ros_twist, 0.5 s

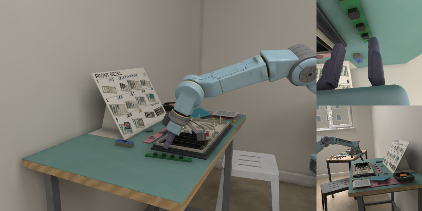R 778 96 55, 37 -12 -92, 31 95 0, 36. Base. Camera 806 896 352, 0 -98 -21, -100 0 0

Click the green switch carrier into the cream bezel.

twist: {linear: {x: 0.002, y: 0.000, z: -0.027}, angular: {x: -0.01, y: -0.01, z: 0.01}}
gripper: {position: 0.036}
cmd_vel: {linear: {x: 0.000, y: 0.000}, angular: {z: 0.000}}
